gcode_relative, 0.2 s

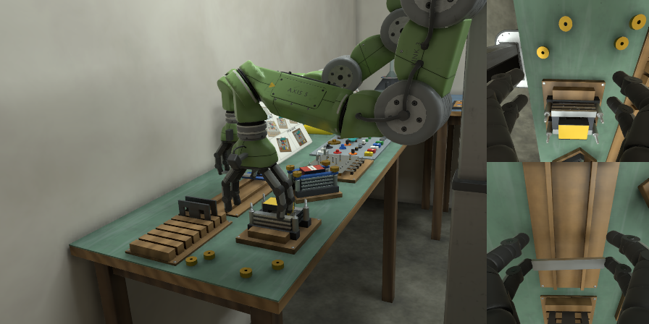R 530 -136 81, 1 0 -100, -100 -4 -1, 92, tips 18 -54 146, 18 54 146, -18 55 146, -18 -54 146. L 296 177 122, 0 -1 -100, 100 0 0, 106, tips 18 61 146, 18 -60 147, -18 -61 147, -18 61 146. Base. Camera -119 898 464, 50 -82 -28, -86 -50 -7

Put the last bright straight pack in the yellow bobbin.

T1 G91 G1 X-20.9 Y-18.0 Z25.2 A0.0 B-0.2 C-0.5 S87.6
T1 M100 (middle) 0.0 -1.1 -0.2
T1 M100 (ring) 0.0 1.0 -0.1
T2 G91 G1 X43.7 Y7.1 Z4.3 A0.0 B0.0 C0.0 S106.0
